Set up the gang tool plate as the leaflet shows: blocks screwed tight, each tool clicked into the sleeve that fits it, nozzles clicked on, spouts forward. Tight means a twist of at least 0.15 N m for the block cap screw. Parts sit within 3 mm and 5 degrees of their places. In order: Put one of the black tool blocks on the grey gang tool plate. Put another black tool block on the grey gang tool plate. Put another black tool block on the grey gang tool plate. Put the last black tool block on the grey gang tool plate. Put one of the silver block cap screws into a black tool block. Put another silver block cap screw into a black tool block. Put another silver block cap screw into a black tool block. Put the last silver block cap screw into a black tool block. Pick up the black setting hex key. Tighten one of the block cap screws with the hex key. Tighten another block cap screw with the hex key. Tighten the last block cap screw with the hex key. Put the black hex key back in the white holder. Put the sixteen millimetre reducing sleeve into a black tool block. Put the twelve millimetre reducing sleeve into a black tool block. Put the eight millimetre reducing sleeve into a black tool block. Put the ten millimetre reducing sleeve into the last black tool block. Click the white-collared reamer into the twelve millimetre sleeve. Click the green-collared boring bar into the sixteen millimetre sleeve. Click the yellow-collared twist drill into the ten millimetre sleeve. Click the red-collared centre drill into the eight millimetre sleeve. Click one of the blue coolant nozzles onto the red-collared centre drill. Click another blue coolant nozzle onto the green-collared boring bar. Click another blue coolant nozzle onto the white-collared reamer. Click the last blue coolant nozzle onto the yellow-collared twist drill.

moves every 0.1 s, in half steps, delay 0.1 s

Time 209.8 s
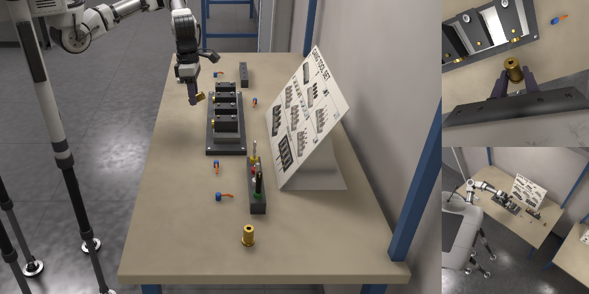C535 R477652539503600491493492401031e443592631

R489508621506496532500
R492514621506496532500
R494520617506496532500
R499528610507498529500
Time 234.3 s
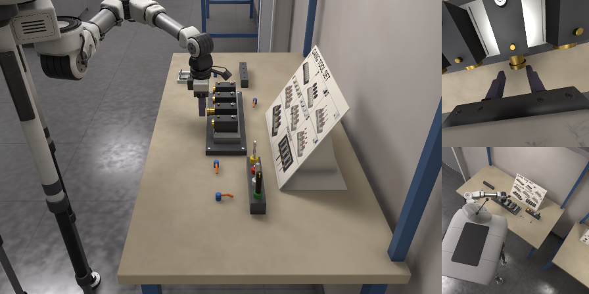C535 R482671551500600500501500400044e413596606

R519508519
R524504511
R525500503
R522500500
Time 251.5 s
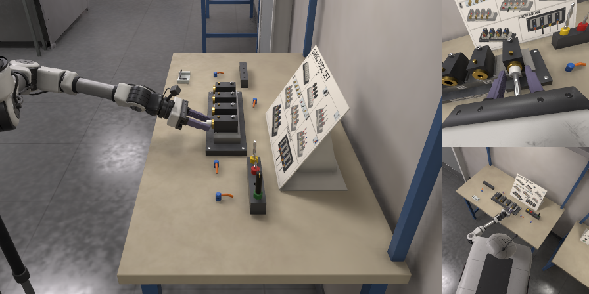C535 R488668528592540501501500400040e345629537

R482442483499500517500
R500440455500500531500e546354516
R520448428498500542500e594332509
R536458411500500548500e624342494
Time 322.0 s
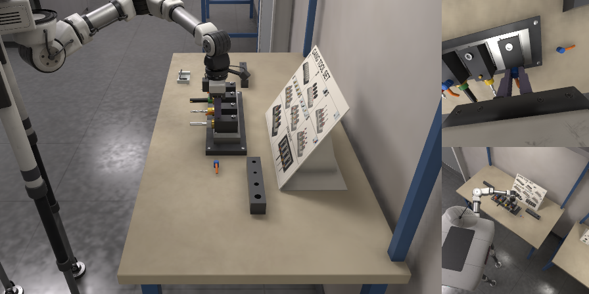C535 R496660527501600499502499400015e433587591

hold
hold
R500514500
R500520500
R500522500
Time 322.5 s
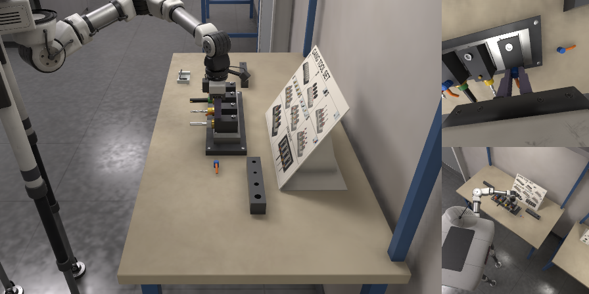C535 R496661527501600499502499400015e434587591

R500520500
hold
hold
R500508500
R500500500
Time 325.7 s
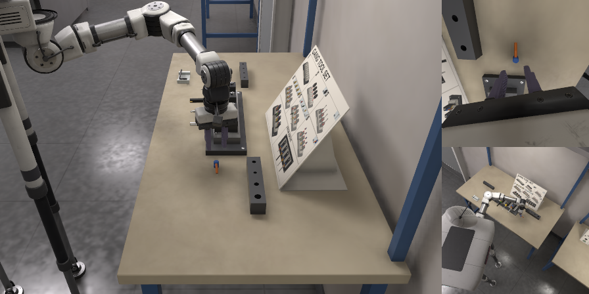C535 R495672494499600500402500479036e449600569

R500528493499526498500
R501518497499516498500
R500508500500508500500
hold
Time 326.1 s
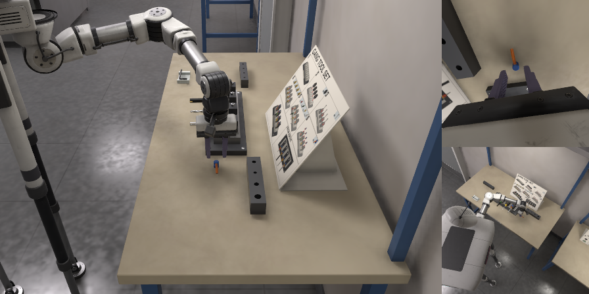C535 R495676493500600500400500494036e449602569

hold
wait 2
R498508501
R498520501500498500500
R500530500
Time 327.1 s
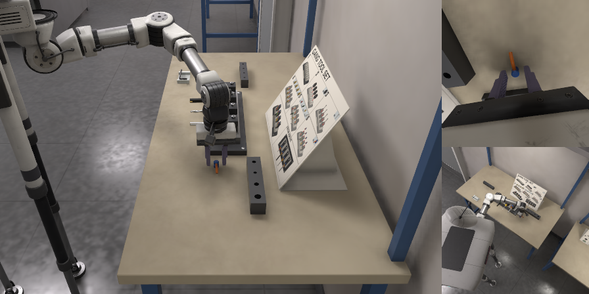C535 R495684493500600500400500493036e450606568

hold
R500500500500500500464
hold
hold
hold
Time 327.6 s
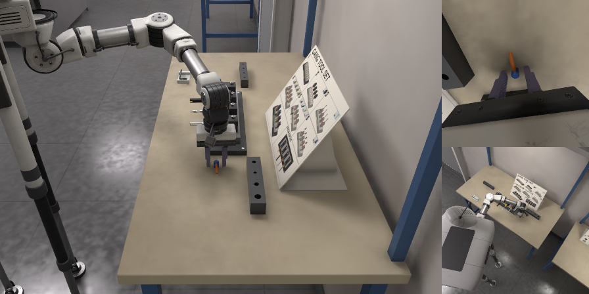C535 R495684493500600500400500493022e450606568

hold
hold
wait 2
R500484500
R501466502500504500500
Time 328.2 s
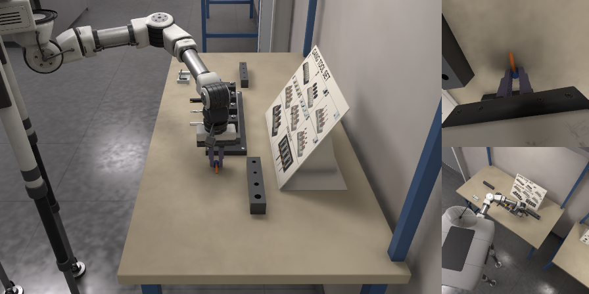C535 R495684493500600500400500493015e450606568

R500442507500524500500
R499424517500546500500
R501414535500558500500
R501416554501564502500
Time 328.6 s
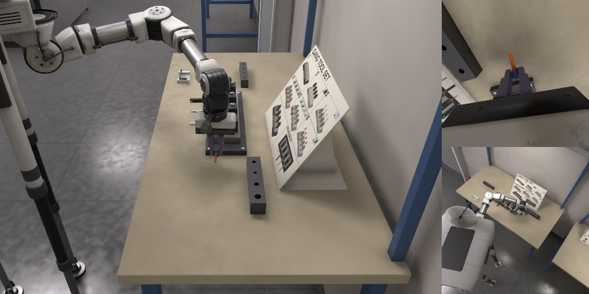C535 R495670495501600500401501517015e447598573

R500426571499566503500
R502436582501566502500
R502448589501566502500
R501460594501566502500
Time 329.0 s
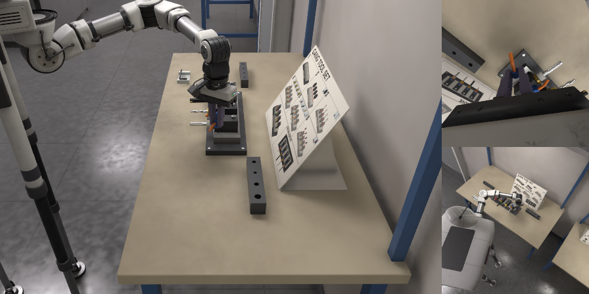C535 R496654511500600500421500562015e440593585

R501472599501564502500
R502484600500564500500
R500500597500564500500
R500512590501560502500
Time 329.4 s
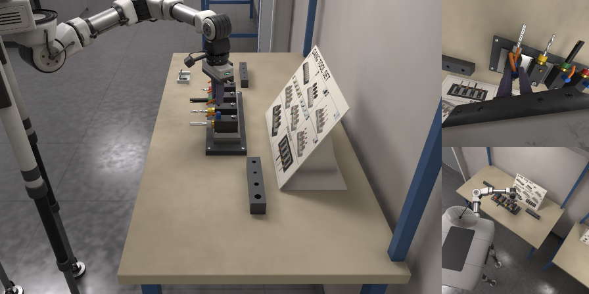C535 R496649533500600499460501592015e430594598

R501526568501550502500
R500536545500538500500
R501532523502526499500
R501522509502516499500
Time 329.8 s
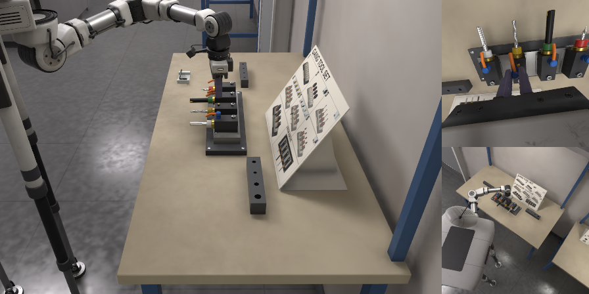C535 R496655547500600500493500600015e426599603

R501512502500508500500
R500504500
hold
hold
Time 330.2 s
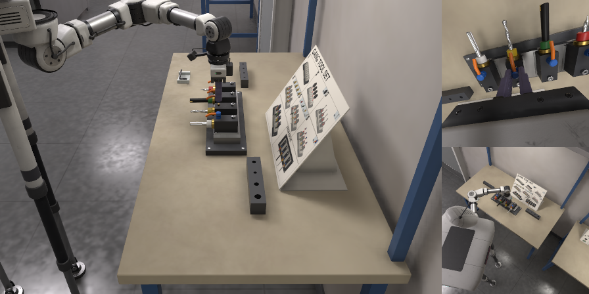C535 R496657547500600500499500600015e426599603

hold
R500504500
R499508498
R499510498
R500510500
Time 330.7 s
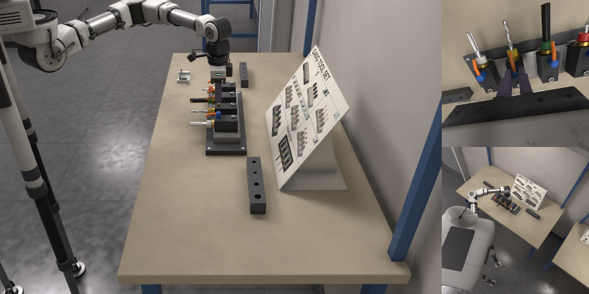C535 R496658547500600500498500600015e426600603

R503508501
R503508501
R502508499
R500508500
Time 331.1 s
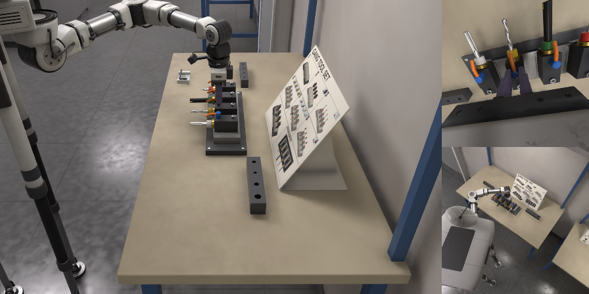C535 R497660547500600500498500600015e426601603

R500508500
R500510500
hold
R500510500500500500500
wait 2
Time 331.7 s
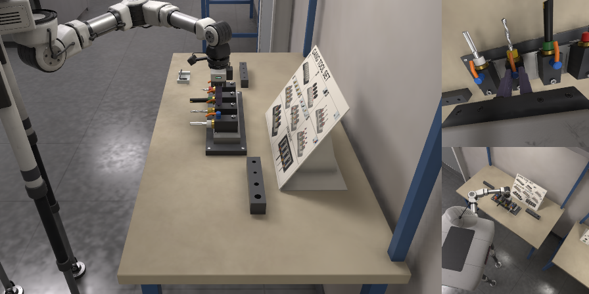C535 R496660547500600500498500600015e426601603

R500512500
R500516500
R500518500
R500520500
R500516500
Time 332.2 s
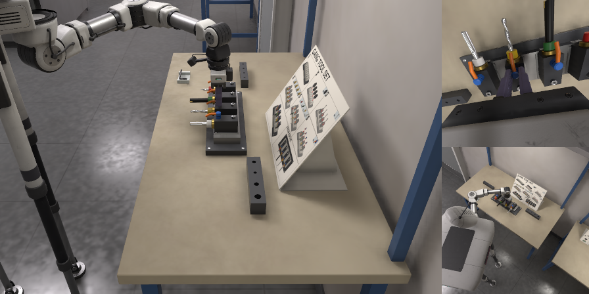C535 R496661547500600500498500600015e426602603

hold
hold
R500506500
R500500500
R500498500
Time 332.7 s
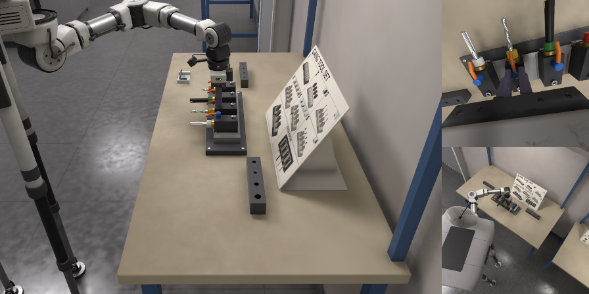C535 R496661547500600500498500600015e426602603

hold
hold
R500498500500500500517
hold
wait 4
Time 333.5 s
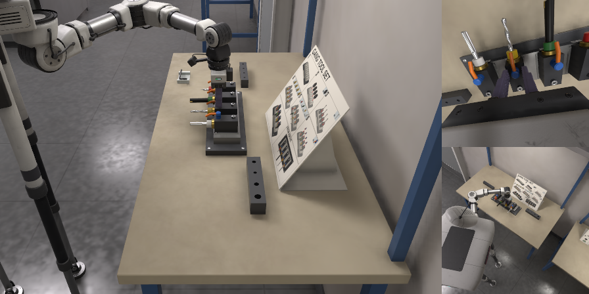C535 R496661547500600500498500600032e426602603

hold
hold
R500484500
R500466500
R500444500
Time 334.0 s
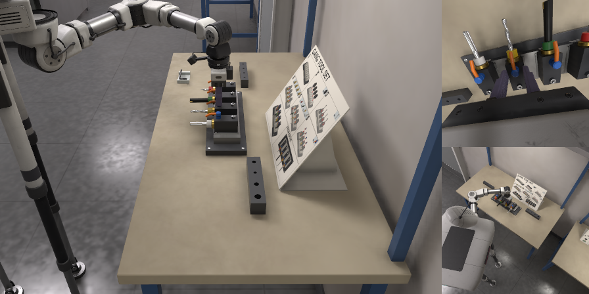C535 R497657547500600500498500600032e426600603

R498426501500500500540
R492412505500500500540
R484408512500500500540
R481416515501500502540
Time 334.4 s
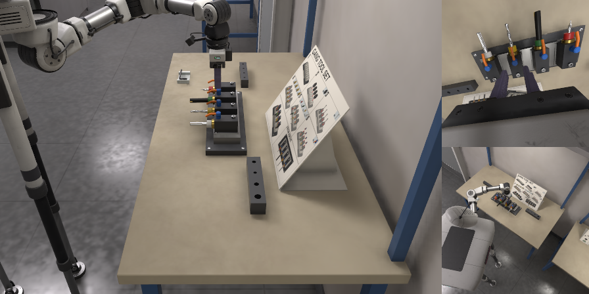C535 R495639548501600500499500600039e423591603

R481432515501500502540
R486456511500500500540
R491474508500500500540
R496488505501500502538
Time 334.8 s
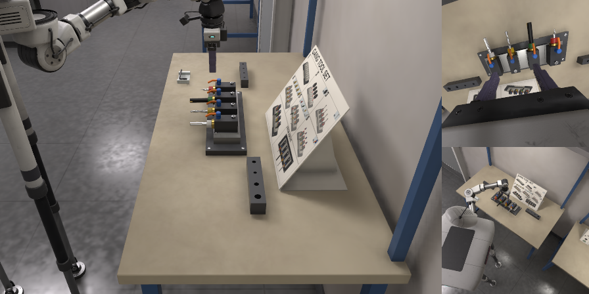C535 R491628551500600500499500600079e420586604

hold
hold
hold
hold
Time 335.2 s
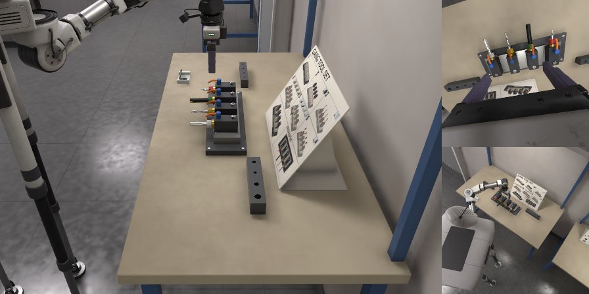C535 R491628551500600500499500600110e420585604

hold
hold
hold
hold
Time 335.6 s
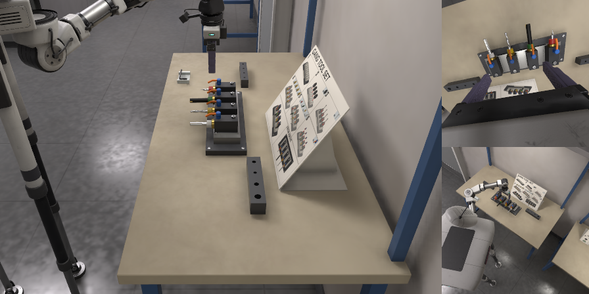C535 R491628551500600500499500600110e420585604

hold
hold
hold
hold
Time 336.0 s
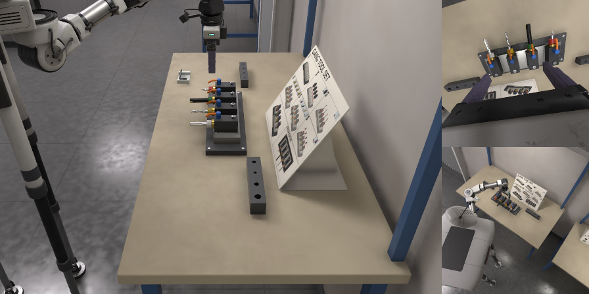C535 R491628551500600500499500600110e420585604

done
